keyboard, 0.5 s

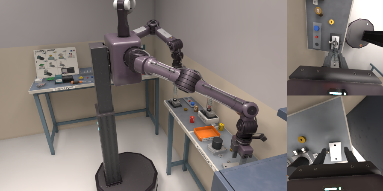R 441 754 739, 0 100 0, 6 0 -100, 60. L 226 624 1399, 0 100 0, -95 0 -33, 21. Base. Camera 805, -1 46 89, 100 2 0

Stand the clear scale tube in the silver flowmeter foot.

L> a1 f9 s1 x4
